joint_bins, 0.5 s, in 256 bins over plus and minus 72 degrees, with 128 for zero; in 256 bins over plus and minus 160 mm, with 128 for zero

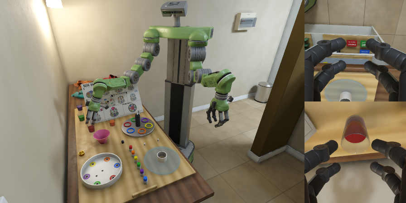R joints 0 54 4 45 132 103 99, 759 -258 102, 29 -26 -92, 67 74 0, 45, tips 18 -31 147, 18 30 146, -18 30 146, -18 -31 146. L joints 34 14 84 15 61 -149 -96, 495 477 192, 0 0 -100, 55 84 0, 26, tips 19 21 146, 18 -21 146, -18 -21 146, -18 22 146. Torso joints 734. Base. Camera 1322 587 719, -75 -47 -46, -53 85 -1

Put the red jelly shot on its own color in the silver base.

128 130 121 123 134 115 137 91 128 128 128 128 128 128 128 128 128 128 128 128 128 128 128 128 128 128 128 53 128 128 128 128 128 128 128 128 128 128 128 128 128 128 128 128
